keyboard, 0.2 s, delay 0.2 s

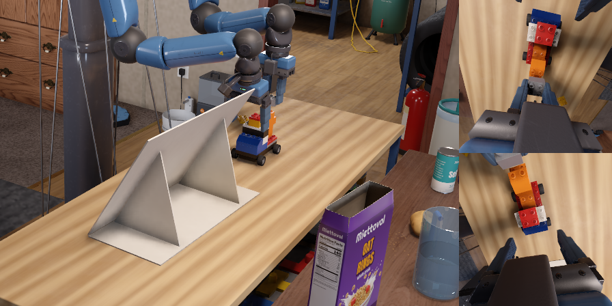R 102 704 1860, 10 98 19, 85 2 -53, 86. L 169 678 1987, 0 100 0, -88 0 48, 31. Base. Camera 1687, 3 39 92, 100 -7 0

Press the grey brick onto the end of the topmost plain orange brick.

R> d1 f4 w1 q1 L> x30
